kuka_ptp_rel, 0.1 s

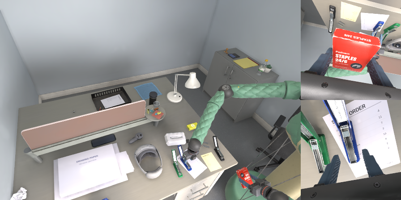R joints 75 15 -102 73 80 -70 -58, 844 58 72, 0 0 -100, -86 -50 0, 47. L joints 70 83 -99 133 100 -15 -38, 550 261 266, 37 -77 -53, 90 43 0, 70. Torso joints 795. Base. Camera 1188 807 1345, -1 -74 -68, -100 -5 7

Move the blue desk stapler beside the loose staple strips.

R: PTP_REL {A1 -0.35, A2 -0.32, A3 -0.73, A4 -0.84, A5 0.10, A6 1.05, A7 -0.55}
L: GRIP(64.7)
